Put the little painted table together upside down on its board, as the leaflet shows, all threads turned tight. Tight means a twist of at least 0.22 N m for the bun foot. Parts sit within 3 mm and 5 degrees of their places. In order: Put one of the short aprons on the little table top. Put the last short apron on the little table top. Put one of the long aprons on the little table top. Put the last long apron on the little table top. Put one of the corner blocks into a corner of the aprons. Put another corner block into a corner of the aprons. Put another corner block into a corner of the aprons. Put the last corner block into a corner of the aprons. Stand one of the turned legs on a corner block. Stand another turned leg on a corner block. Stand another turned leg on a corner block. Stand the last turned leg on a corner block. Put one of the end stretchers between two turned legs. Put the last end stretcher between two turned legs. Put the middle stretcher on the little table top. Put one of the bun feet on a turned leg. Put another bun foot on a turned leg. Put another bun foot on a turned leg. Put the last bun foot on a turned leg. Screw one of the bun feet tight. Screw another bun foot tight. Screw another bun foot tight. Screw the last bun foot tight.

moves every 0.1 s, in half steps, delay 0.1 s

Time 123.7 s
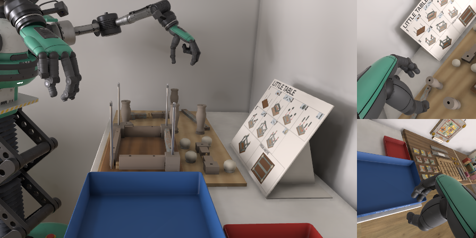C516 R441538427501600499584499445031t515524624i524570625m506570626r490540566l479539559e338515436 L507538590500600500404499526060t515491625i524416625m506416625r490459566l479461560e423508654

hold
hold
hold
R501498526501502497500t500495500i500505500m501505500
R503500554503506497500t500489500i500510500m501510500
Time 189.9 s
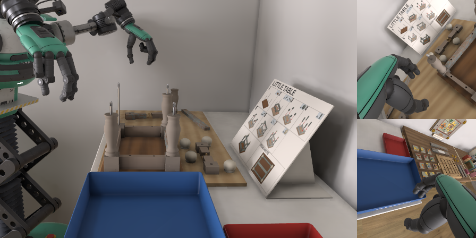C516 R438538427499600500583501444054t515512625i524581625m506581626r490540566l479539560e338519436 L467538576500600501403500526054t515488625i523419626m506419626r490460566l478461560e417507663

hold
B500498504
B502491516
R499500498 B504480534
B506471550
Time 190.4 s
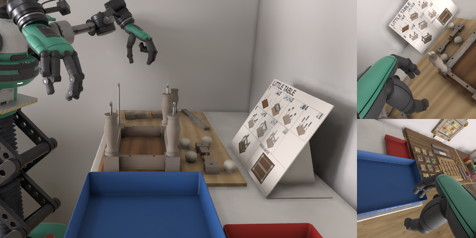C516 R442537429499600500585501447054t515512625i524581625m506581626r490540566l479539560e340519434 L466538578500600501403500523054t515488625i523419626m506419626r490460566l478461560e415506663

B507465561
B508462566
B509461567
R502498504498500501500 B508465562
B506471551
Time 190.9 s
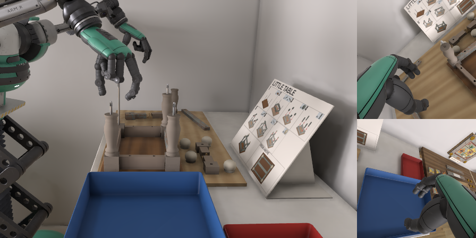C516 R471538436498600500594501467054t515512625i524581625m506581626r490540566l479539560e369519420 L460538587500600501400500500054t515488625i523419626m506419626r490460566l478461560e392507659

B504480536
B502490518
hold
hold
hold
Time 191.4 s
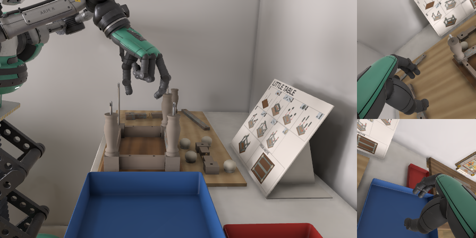C516 R482538441498600499597502476054t515512625i524581625m506581626r490540566l479539560e385519415 L458538591500600501400500491054t515488625i523419626m506419626r490460566l478461560e381507655

hold
R500502496
hold
hold
hold
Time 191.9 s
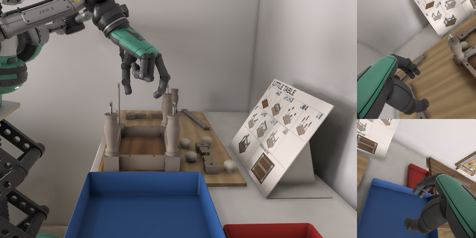C516 R482538441498600499597501476054t515512625i524581625m506581626r490540566l479539560e385519415 L458538591500600501400500491054t515488625i523419626m506419626r490460566l478461560e381507655

L510508522500496500500
L524518546500494500500
L535528572500490500500
L544534590500486500500
L547538597500486500500
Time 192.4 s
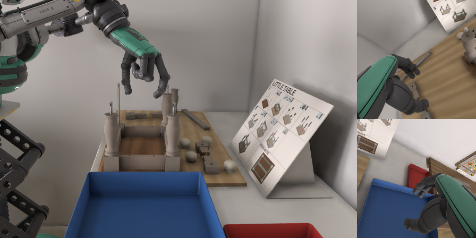C516 R482538441498600499597501476054t515512625i524581625m506581626r490540566l479539560e385519415 L464542602500600501401500485054t515488625i523419626m506419626r490460566l478461560e379509657

L545538598500486500500
L546538595500486500500e490512507
L546538595501486497500e495506503
L548536595501486497500
L546536595501486497500
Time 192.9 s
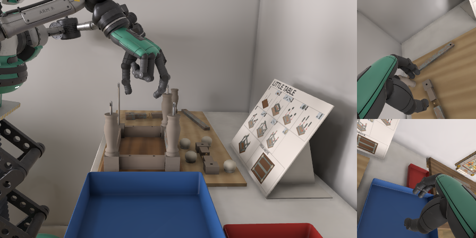C516 R482538441498600499597501476054t515512625i524581625m506581626r490540566l479539560e385519415 L477553627499600501404500473054t515488625i523419626m506419626r490460566l478461560e376514659

L546540595500486500500
L549538596500486500500
L549538596500486500500
L548536595501486497500
L547536593501484497500
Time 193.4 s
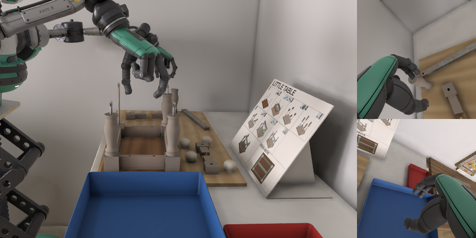C516 R482538441498600499597501476054t515512625i524581625m506581626r490540566l479539560e385518415 L489563653499600500408499461054t515488625i523419626m506419626r490460566l478461560e381517657

L546538589501486497500e548510471
L533540562502490499500
L520536533
L509520509501498497500
L501506502
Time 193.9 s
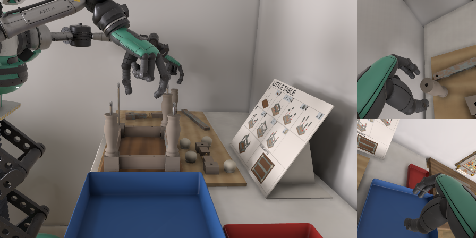C516 R482538441498600499597501476054t515512625i524581625m506581626r490540566l479539560e385519415 L498573670499600501412499453054t515488625i523419626m506419626r490460566l478461560e391520650

hold
hold
hold
L502500499
L504506498
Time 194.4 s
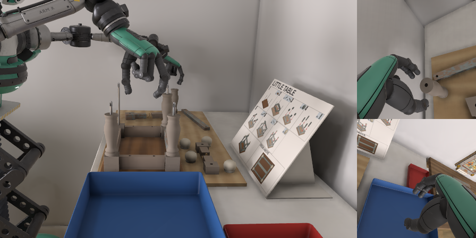C516 R482538441498600499597501476054t515512625i524581625m506581626r490540566l479539560e385519415 L498573670500600501412500453054t515488625i523419626m506419626r490460566l478461560e391521650

L509514496
L511528495499500503500
L510540498
L507540497
L502534499
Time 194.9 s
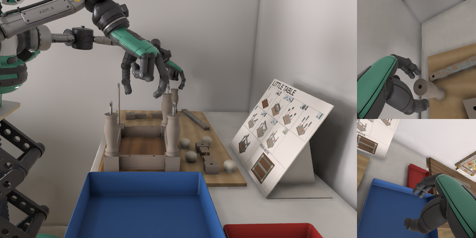C516 R482538441498600499597501476054t515512625i524581625m506581626r490540566l479539560e385519415 L500580669499600500412499453054t515488625i523419626m506419626r490460566l478461560e394523648

L500520500
L498510501
hold
hold
hold
Lt502485500i498509500m498508500
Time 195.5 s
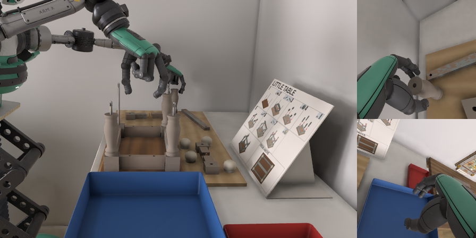C516 R482538441498600499597501476054t515512625i524581625m506581626r490540566l479539560e385519415 L500584669499600501412499453054t515488625i523419626m506419626r490460566l478461560e395525647

Lt502484500i498508501m498508501
Li499508501m498508501
Li499509500m499509500
Lt500498500i500509499m500508499
Lt500498500m500507499
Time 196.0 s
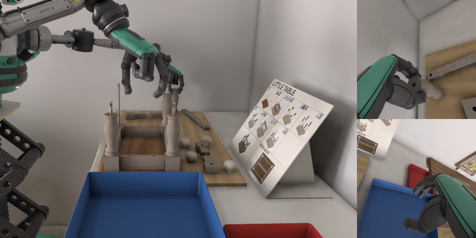C516 R482538441498600499597501476054t515512625i524581625m506581626r490540566l479539560e385519415 L500584669499600501412499453027t517473625i521431626m503431626r490460566l478461560e395525647

Lt500495499i500508498m501509497
Lt500492498i499509497m501510496
Lt500488497i499509497m501511496
Lt499486497m501509496
L500498500t499482496i499506498
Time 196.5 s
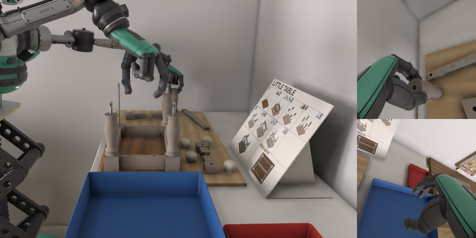C516 R482538441498600499597501476054t515512625i524581625m506581626r490540566l479539560e385519415 L500584669499600501412499453025t517476625i521437625m504436625r490460566l478461560e395525647

Lt499479495i499505499m500507497
L499494498
L497476493500502500500
L492454482500504500500
L479444455502508499500e466470527
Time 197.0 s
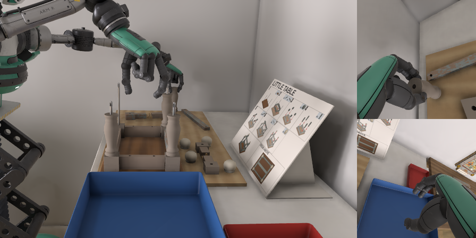C516 R482538441498600499597501476054t515512625i524581625m506581626r490540566l479539560e385519415 L500581668499600501412499453024t517474625i520435625m504435625r490460566l478461560e394525648

L466446426502512499500e456470534
L459446411500516500500e457476531
L460446408498516501500e464480523
L460448408498516501500
L462448408498516501500
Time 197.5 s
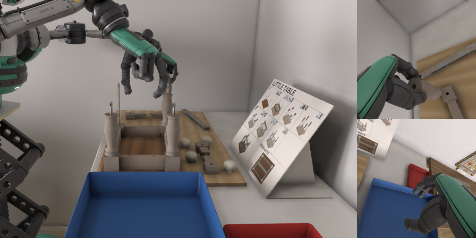C516 R482538441498600499597501476054t515512625i524581625m506581626r490540566l479539560e385519415 L491567648500600501407500464024t517474625i520435625m504435625r490460566l478461560e384518655

L459448407501516502500
L459448407501516502500
L459448407498516501500
L460448408498516501500e497480499
L460448408499516503500e506474493
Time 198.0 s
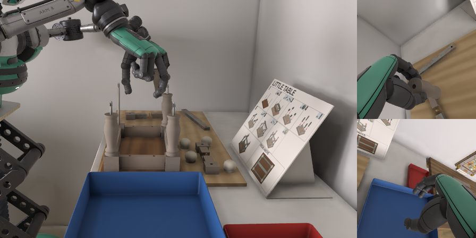C516 R482538441498600499597501476054t515512625i524581625m506581626r490540566l479539560e385519415 L480554624500600501403500478024t517474625i520435625m504435625r490460566l478461560e380515657

L462448408499516503500
L462448408498516501500
L460450408500516500500
L460446408500516500500
L460448408501516502500e523470478
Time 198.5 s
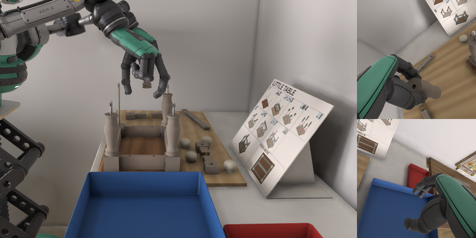C516 R482538441498600499597502476054t515512625i524581625m506581626r490540566l479539560e385518415 L469540600500600501400500492024t517474625i520435625m504435625r490460566l478461560e382509655

L461448410499514503500e524466476
L461448410500514500500e525466473
L462446408500516500500e529464467
L460448408500516500500
L461450410499516503500
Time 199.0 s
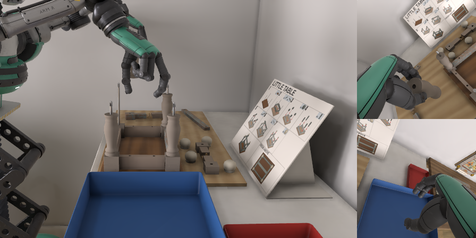C516 R482538441498600499597501476054t515512625i524581625m506581626r490540566l479539560e385519415 L459526575500600502400500506024t517474625i520435625m504435625r490460566l478461560e389500648

L462452412498516501500
L466478421500514500500
L473506436500510500500
L483530464e509500491
L495540489498502501500e502508504
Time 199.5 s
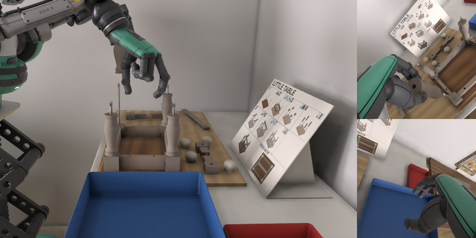C516 R482538441498600499597501476054t515512625i524581625m506581626r490540566l479539560e385519415 L450521555500600502402500517024t517474625i520435625m504435625r490460566l478461560e396494638

L501528502
hold
hold
hold
L497504499500500504500
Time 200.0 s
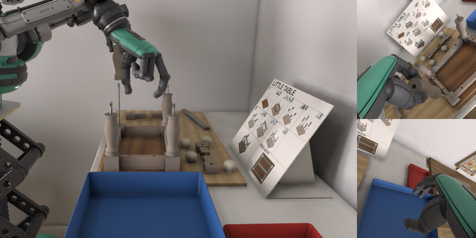C516 R482538441498600499597501476054t515512625i524581625m506581626r490540566l479539560e385519415 L449526555500600501402499518024t517474625i520435625m504435625r490460566l478461560e397495638

L497510499499502507500
L497512499499502507500
L500510500
L500510500
L500510500
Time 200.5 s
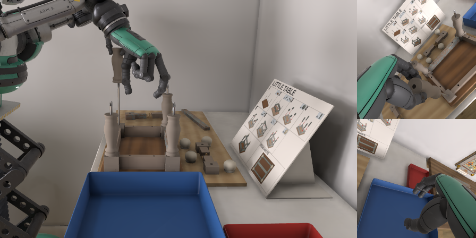C516 R482538441498600499597501476054t515512625i524581625m506581626r490540566l479539560e385519415 L449528555495600501402495519024t517474625i520435625m504435625r490460566l478461560e397496638

L498510501
L498512501
hold
hold
hold
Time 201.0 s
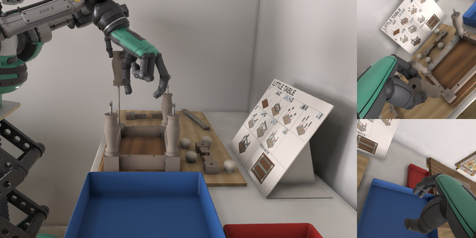C516 R482538441498600499597501476054t515512625i524581625m506581626r490540566l479539560e385519415 L449531555495600501402495519024t517474625i520435625m504435625r490460566l478461560e397497639

L500518500
L502542499
L502564499501498502500
L502578499e503522507
L502584499
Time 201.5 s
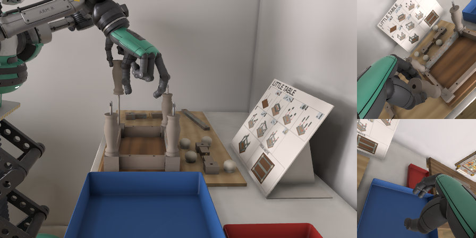C516 R482538441498600499597501476054t515512625i524581625m506581626r490540566l479539560e385519415 L449541554495600501402495518024t517474625i520435625m504435625r490460566l478461560e398501639

L502586499499500503500
L502584499
L502582499
L502562499
L502538499
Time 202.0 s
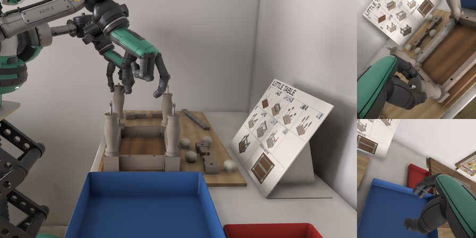C516 R482538441498600499597501476054t515512625i524581625m506581626r490540566l479539560e385519415 L450563554493600501402493518024t516474625i520435625m504435625r490460566l478461560e400509640

L500520500
L499514498
L502508499e501496497
hold
hold
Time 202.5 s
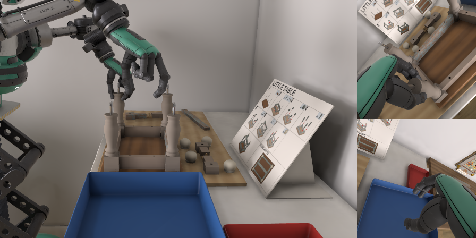C516 R482538441498600499597501476054t515512625i524581625m506581626r490540566l479539560e385519415 L450568554494600501402494518024t516474625i520435625m504435625r490460566l478461560e401512640

hold
L500500500503500501500t498497499i501500500m500501500
Lt499499500i501500500m500501500
L500498500t500501500i499500500m500500499
L500494500i499499500m500499500
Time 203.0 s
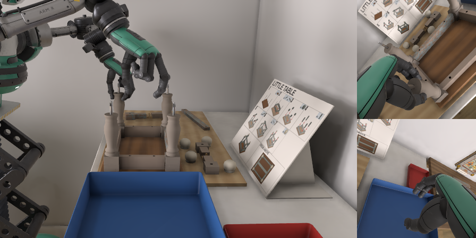C516 R482538441498600499597501476054t515512625i524581625m506581626r490540566l479539560e385519415 L450568554493600502402493518026t516476625i521435626m504434626r490460566l478461560e401511640

L500486500497500499500t501501500i499498500m500498500
L502476499t500502500i500497500m500498500
L502460499t500505500i500494500m500495500
L502442499t499509499i502489500m501490500
L500424500t499510499i502488500m502488500
